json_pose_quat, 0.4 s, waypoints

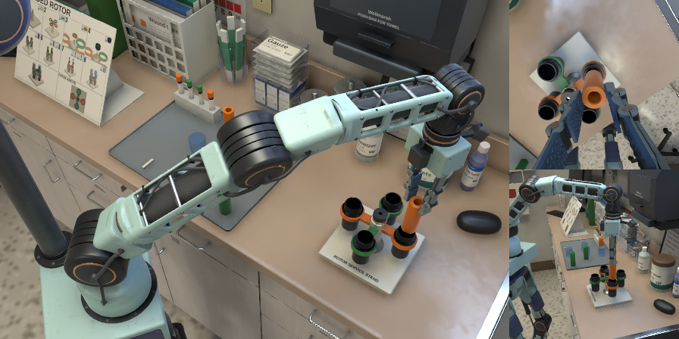R 649 -61 244, -1 -1 -100, 18 -98 1, 32. Base. Camera 145 -570 1077, 20 63 -75, 94 -33 -3
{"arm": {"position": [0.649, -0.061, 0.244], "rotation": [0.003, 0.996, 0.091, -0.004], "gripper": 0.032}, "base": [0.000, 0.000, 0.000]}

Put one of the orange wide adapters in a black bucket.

{"arm": {"position": [0.647, -0.059, 0.204], "gripper": 0.024}}
